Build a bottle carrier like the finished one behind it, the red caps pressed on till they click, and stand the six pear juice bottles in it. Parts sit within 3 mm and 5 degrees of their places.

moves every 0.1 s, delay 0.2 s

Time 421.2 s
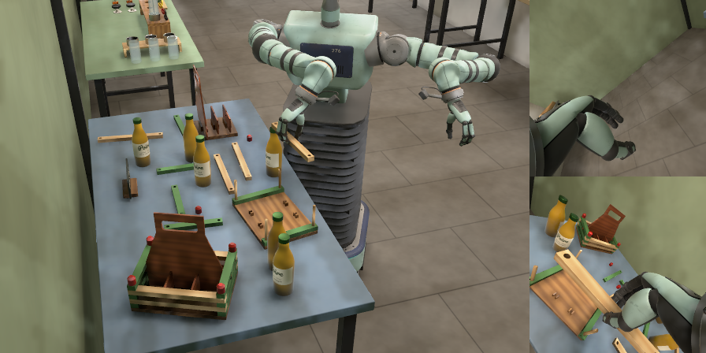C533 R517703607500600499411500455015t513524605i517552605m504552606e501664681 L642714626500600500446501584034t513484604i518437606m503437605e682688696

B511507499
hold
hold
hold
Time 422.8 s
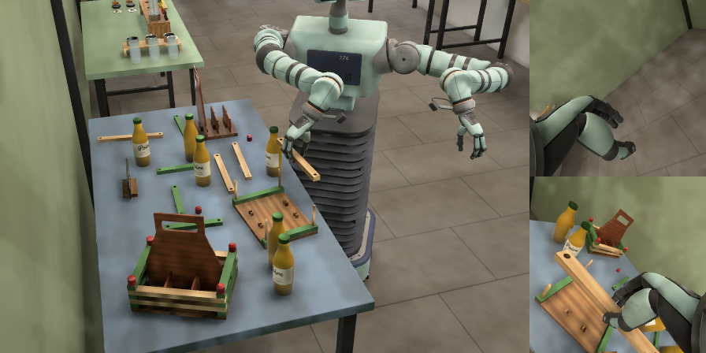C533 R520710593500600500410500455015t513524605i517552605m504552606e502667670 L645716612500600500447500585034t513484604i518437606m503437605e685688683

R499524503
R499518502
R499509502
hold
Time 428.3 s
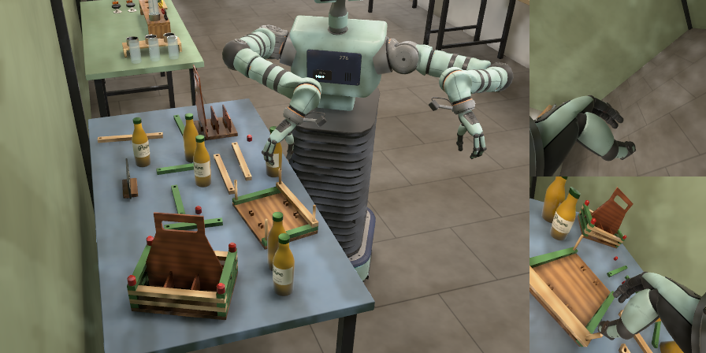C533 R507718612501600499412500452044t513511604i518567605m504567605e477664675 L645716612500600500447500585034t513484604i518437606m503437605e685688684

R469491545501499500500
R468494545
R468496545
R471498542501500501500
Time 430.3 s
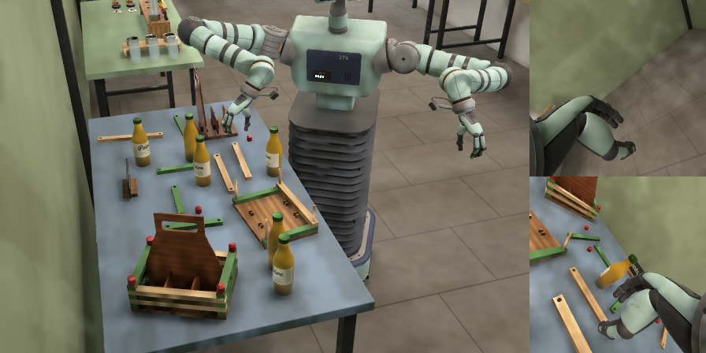C533 R476719655500600500414500450044t513511604i518567605m504567605e439656711 L645715612500600500447500585034t513484604i518437606m503437605e685684684

R500473503e505474504 L501472503e499461503
R500471501e506472504 L501470501e498468501
R500476501e505475503 L500475501e498477500
R500478500e504476502 L499479500e499481499
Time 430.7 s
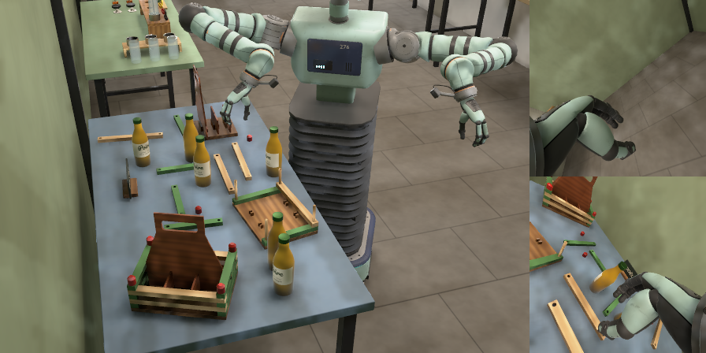C533 R476709656500600499413499450044t513511604i518567605m504567605e440647713 L645704613500600499447501585034t513484604i518437606m503437605e685668686

R500479500e505477502 L499479500e498481499
R499480501e504479502 L499480501e498482499
R499482501e504480501 L500481501e498482499
R500486500e505481499 L500485501500500500500e498482499
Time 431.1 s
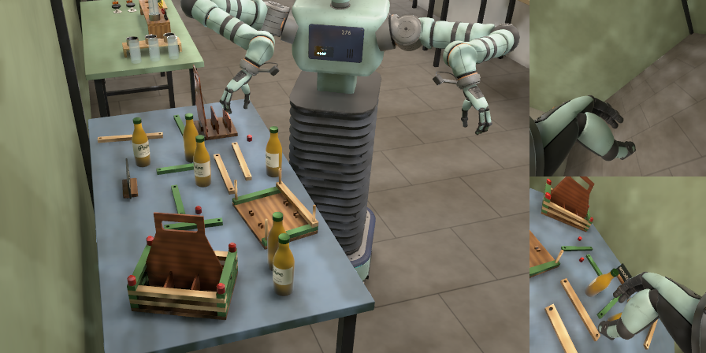C533 R477700656500600499414500450044t513511604i518567605m504567605e443636715 L645695612500600500447500585034t513484604i518437606m503437605e685658687

R500493501501500500500e503489498 L499493501e499489497
R499498501e501497499 L499498500e498497498
hold
L500498500500500500500
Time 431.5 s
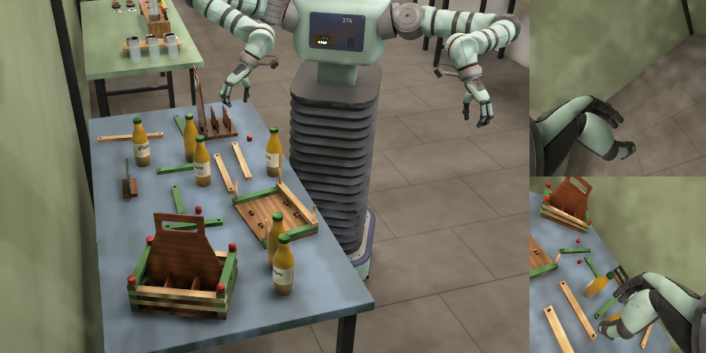C533 R477695656500600500413500450044t513511604i518567605m504567605e444628715 L645691612500600500447500585034t513484604i518437606m503437605e684650687

R500497501
hold
Re496510500
Re493523499
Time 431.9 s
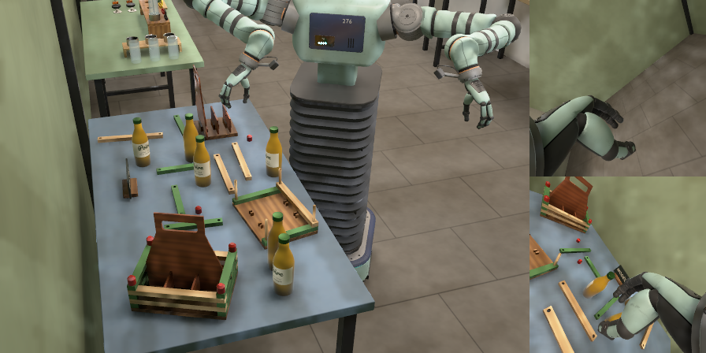C533 R476696655500600500413500450044t513511604i518567605m504567605e444628715 L645691612500600500447500585034t513484604i518437606m503437605e684650687

Re491530499 L499498501
Re492532500
Re493533500
Re496531499
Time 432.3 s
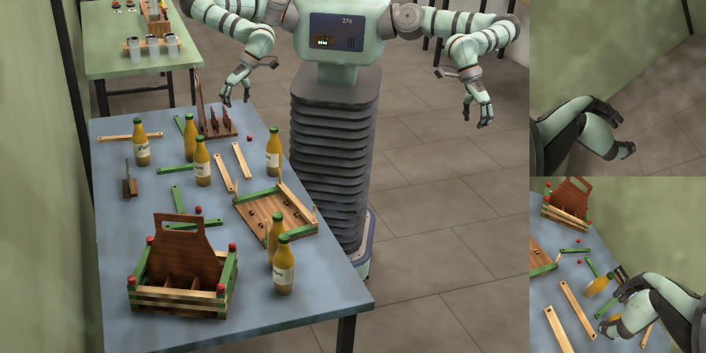C533 R477695655500600500413500450044t513511604i518567605m504567605e442636715 L645691612500600500447500585034t513484604i518437606m503437605e684650687

Re497532499
Re498526499
hold
hold
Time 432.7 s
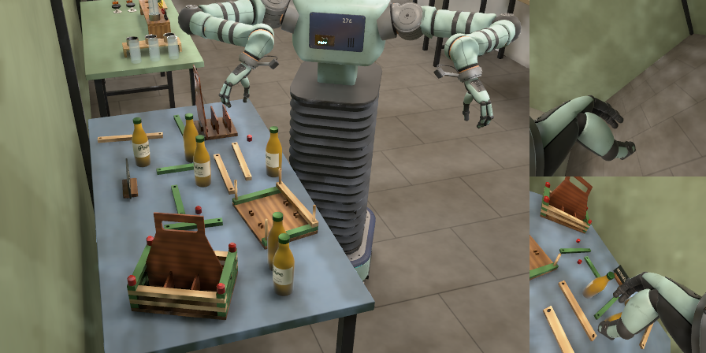C533 R476696655500600500413500450044t513511604i518567605m504567605e439653715 L645691612500600500447500585034t513484604i518437606m503437605e684650687

hold
hold
hold
Re501511499
Re501517499
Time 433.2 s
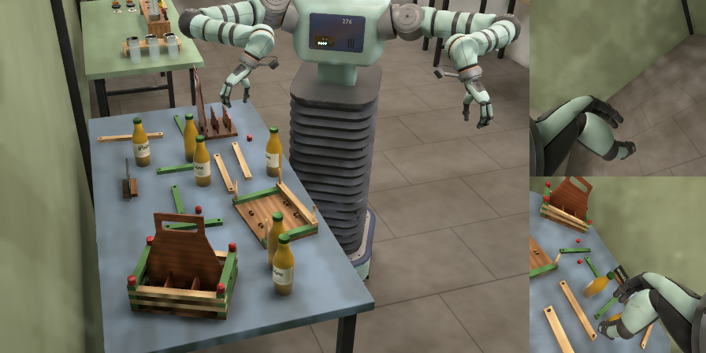C533 R476696655500600500413500450044t513511604i518567605m504567605e439653715 L645691612500600500447500585034t513484604i518437606m503437605e684650687

R499494501
R499485502
R496475504e498487503
R492469506500499500500
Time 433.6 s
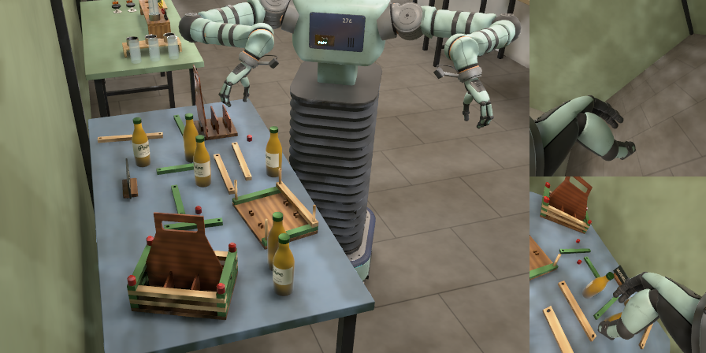C533 R476694655500600500413500450044t513511604i518567605m504567605e439656715 L645691612500600500447500585034t513484604i518437606m503437605e684650687

R484477510500495500500
R474494516500491500500
R466509520500488500500
R462519522500486500500e483533552
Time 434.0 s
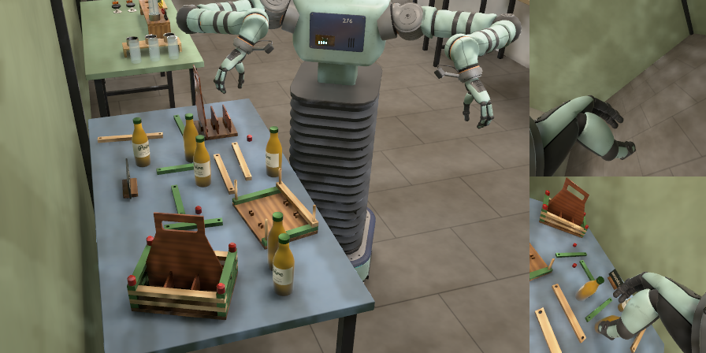C533 R471684658500600500416500445044t513511604i518567605m504567605e437651720 L645691612500600500447500585034t513484604i518437606m503437605e684650687

R459523524499485500500e487530560
R459524524500485500500
R461524524500485501500
R462524523500484501500e501510556
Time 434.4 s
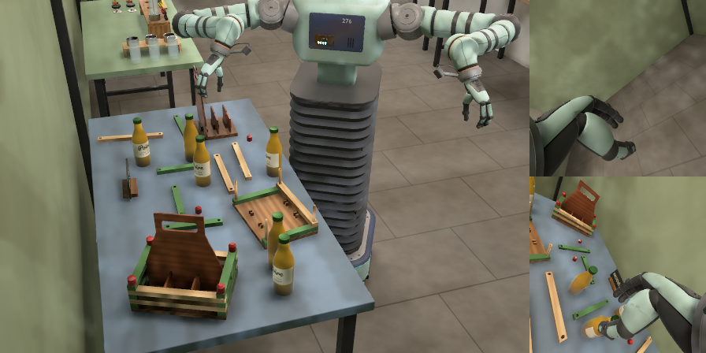C533 R454693668501600500430500429044t513511604i518567605m504567605e430662742 L645691612500600500447500585034t513484604i518437606m503437605e684650687

R461524523500484500500e506519549
R460525523500485500500
R460525524500485501500
R460524524500485501500
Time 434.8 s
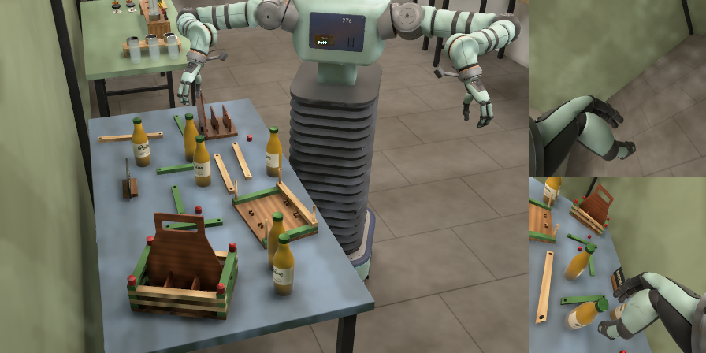C533 R437704677501600500448500414044t513511604i518567605m504568605e430668767 L645691612500600500447500585034t513484604i518437606m503437605e684650687

R461524524500485501500
R461524524500484501500e512523516
R461523523500484501500e510521509
R461523522500484501500e507517502
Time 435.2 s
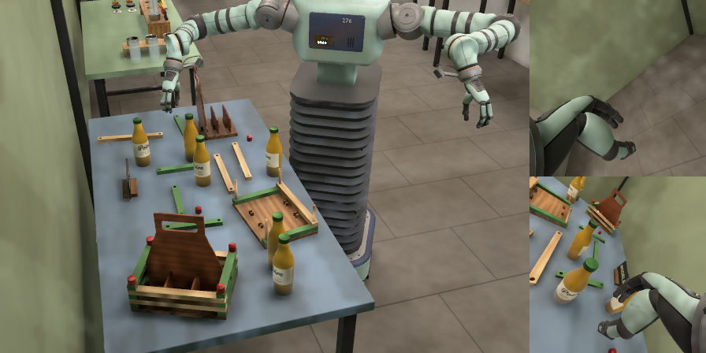C533 R419715687501600499469500405044t513511604i518567605m504568605e435678781 L645691612500600500447500585034t513484604i518437606m503437605e684650687

R462524522500485501500
R462523522500485502500
R463522522501485502500
R466520520501486501500
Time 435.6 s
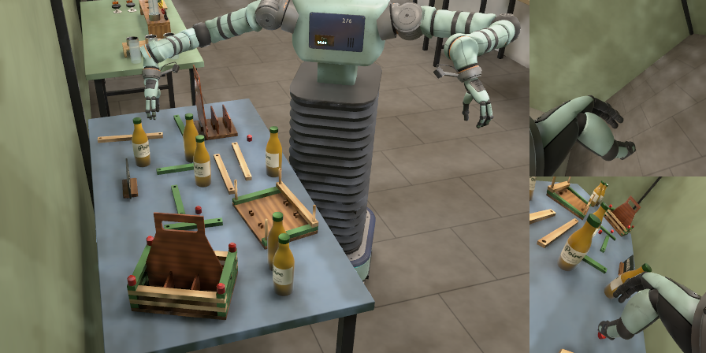C533 R400727698501600499495499400044t513511604i518567605m504567605e439688782 L645691612500600500447500585034t513484604i518437606m503437605e684650687

R471519517500488501500
R477519514500490501500
R484519510501493501500
R492518506501496501500
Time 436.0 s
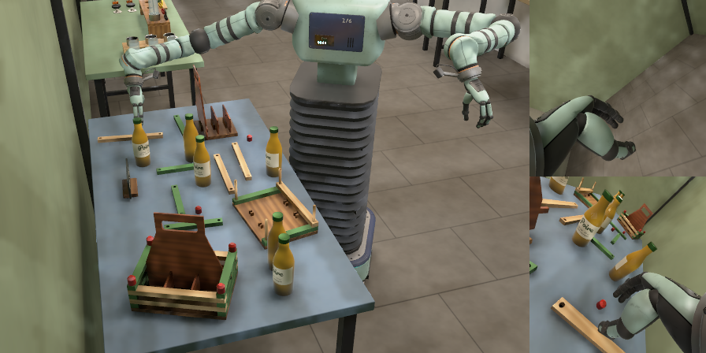C533 R387737706501600498514498401044t513511604i518567605m504567605e438690773 L645691612500600500447500585034t513484604i518437606m503437605e684650687

R497512503
hold
hold
hold
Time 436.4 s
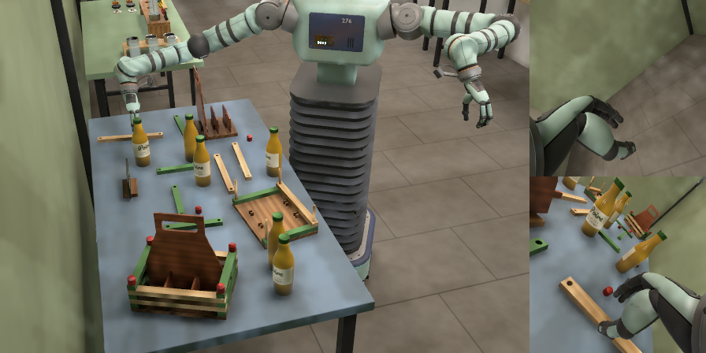C533 R384743707501600499517499402044t513511604i518567605m504567605e438692769 L645691612500600500447500585034t513484604i518437606m503437605e684650687

hold
hold
R501498499
hold
hold
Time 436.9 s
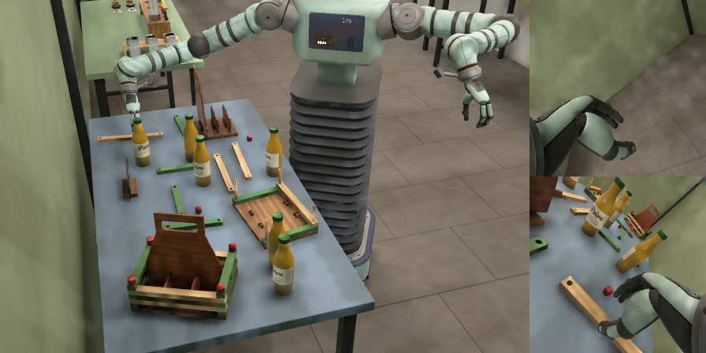C533 R384743707501600499517499401044t513511604i518567605m504567605e438692769 L645691612500600500447500585034t513484604i518437606m503437605e684650687

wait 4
R501506502t500505500i500495500m500495500
R502514502501501501500
R502517502t500505500i500495500m500495500
R501517501t500504500i500495500m500495500
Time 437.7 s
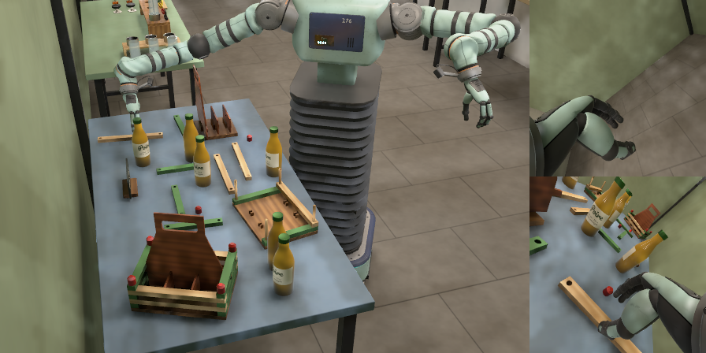C533 R384745707500600500517499401040t513513604i518565605m504565605e438693768 L645691612500600500447500585034t513484604i518437606m503437605e684650687

R500513501t500504500i500495500m500495500
R500507500i500495500m500495500
R501503501t500503500i500495500m500495500
R501500501t500504500i500495500m500495500
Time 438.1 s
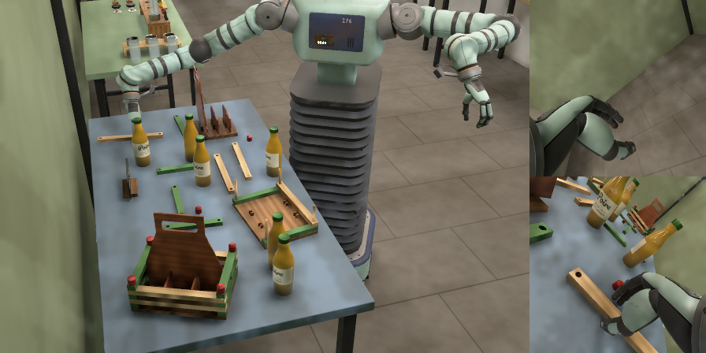C533 R384752707500600500516500401030t513517604i518560605m504560605e439695766 L645691612500600500447500585034t513484604i518437606m503437605e684650687

Ri500495500m500495500
Rt499504500i500494500m500495500
Rt499504500i500494500m500495500
Rt500499500i500498500m500495500
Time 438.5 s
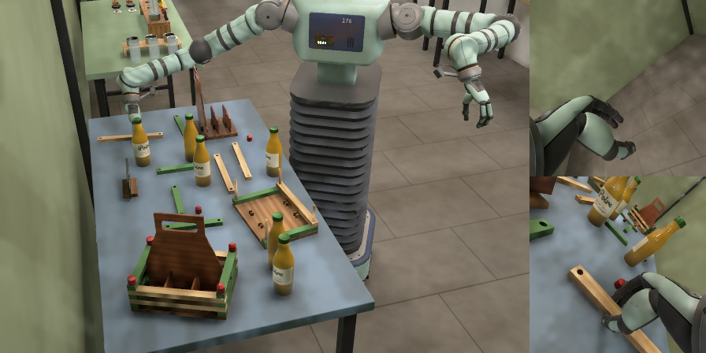C533 R384753707500600500516500401021t513521604i518554606m504554605e439696765 L645691612500600500447500585034t513484604i518437606m503437605e684650687

Rt500504499i500497499m500499499
Rt501511497i500494497m500499498
Rt502518495i499491496m500497498
Ri499490496m500496498
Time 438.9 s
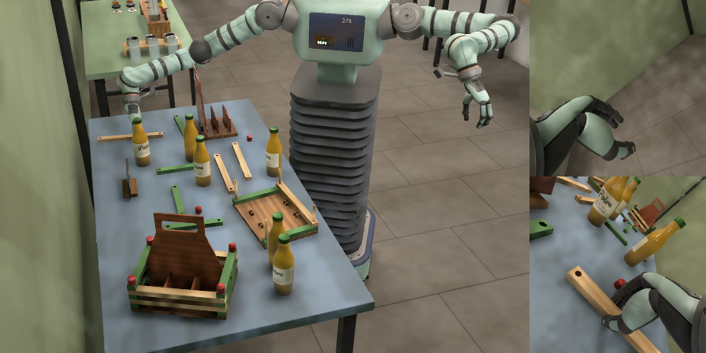C533 R384753707500600500516500401017t513521605i518551606m504551605e439696765 L645691612500600500447500585034t513484604i518437606m503437605e684650687

hold
hold
Ri500491497
hold
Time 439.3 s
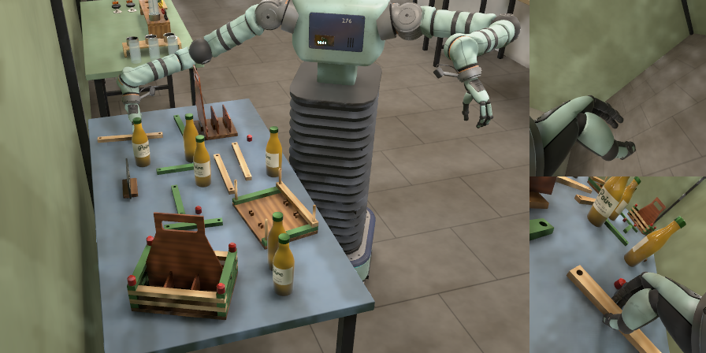C533 R384753707500600500516500401015t513523604i517551605m503551605e439696765 L645691612500600500447500585034t513484604i518437606m503437605e684650687

hold
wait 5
R501489501500501500500
R501479501500503500500
R502469500500506500500
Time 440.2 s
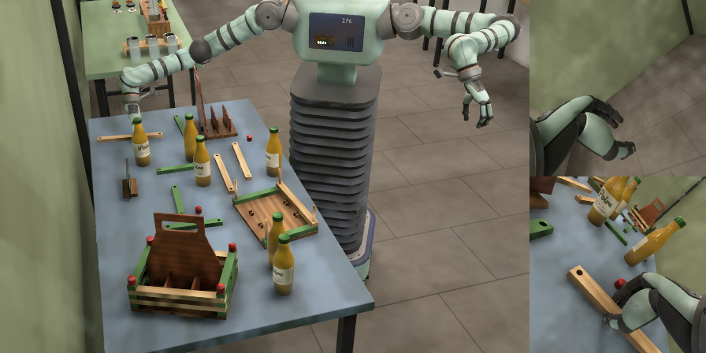C533 R385752707500600500516500401015t513523604i518551605m503551605e439696765 L645691612500600500447500585034t513484604i518437606m503437605e684650687

R505461499500510500500
R509455496499513500500
R514452493499515500500
R520453489500515500500 L501499501
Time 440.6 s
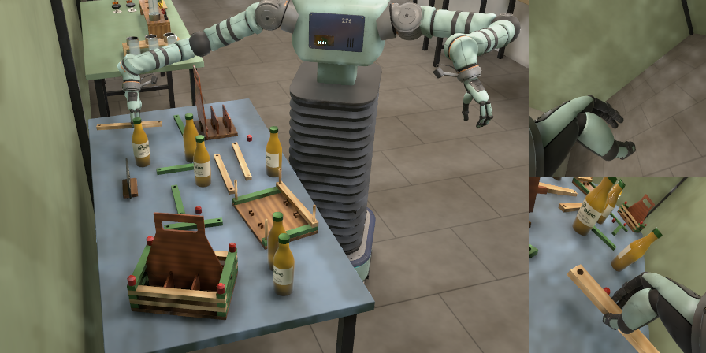C533 R386738706499600501504501400015t513523604i518551605m503551605e438692773 L645691612500600500447500585034t513484604i518437606m503437605e684650687

R526456486500515499500e497477518
R531460483499515499500
R534465481499515499500
R537470479499516499500
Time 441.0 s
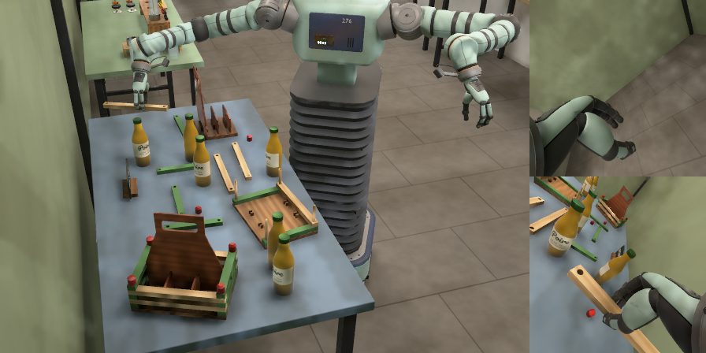C533 R397717700499600500478500402015t513523604i518551605m503551605e437679785 L645691612500600500447500585034t513484604i518437606m503437605e684650687

R540474478499516499500
R542478477500515499500e492476489
R543481476500515499500
R543483475499516499500
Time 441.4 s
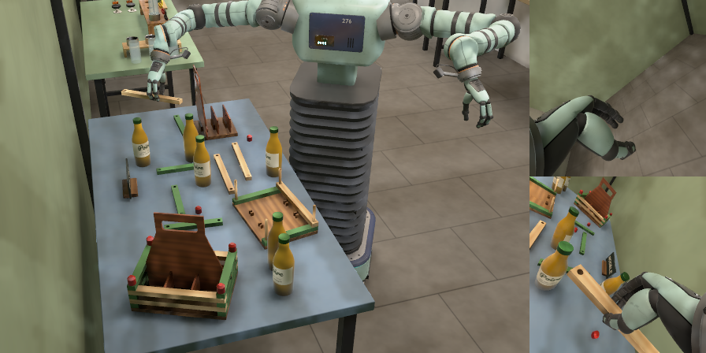C533 R411707691499600500459500409015t513523604i518551605m503551605e435670785 L645691612500600500447500585034t513484604i518437606m503437605e684650687

R544486475499516499500
R540488478500514499500e494461462
R534489482500513499500e495491463
R534490481499514499500e494520459 Le501501500
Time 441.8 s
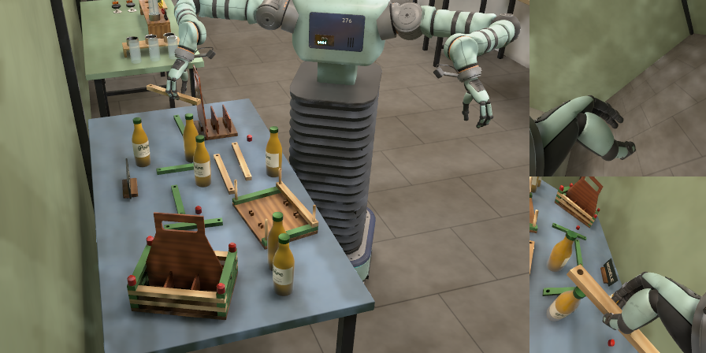C533 R430701680499600501439500421015t513523604i518551605m503551605e431654774 L645691612500600500447500585034t513484604i518437606m503437605e684650687

R539490478499514499500e497531446
R541489475500514500500e501523439
R540489476500513500500e506511440
R537491479499512500500
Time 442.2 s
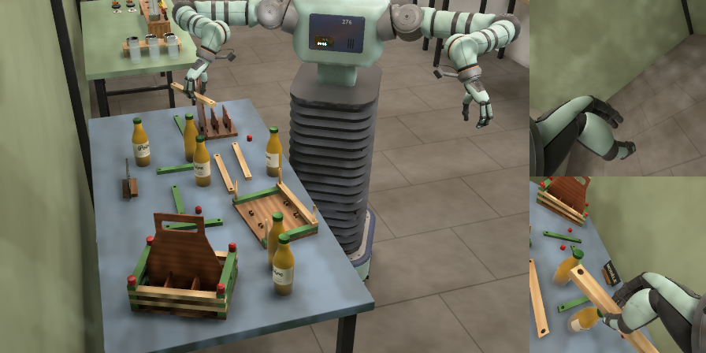C533 R446697671500600500424500435015t513523604i518551605m503551605e428657755 L645691612500600500447500585034t513484604i518437606m503437605e684650687

R533493482499511500500
R527497485499509500500
R520502489500508500500e511491469
R513503493500505500500e507490481
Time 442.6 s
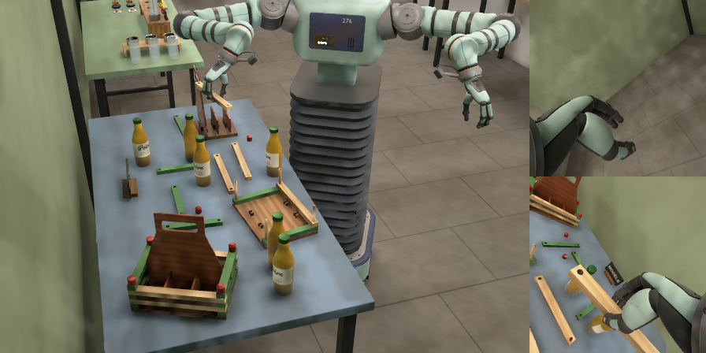C533 R462695661500600500414500450015t513523604i518551605m503551605e432659732 L645691612500600500447500585034t513484604i518437606m503437605e684650687

Re504496491
R501498501
hold
hold
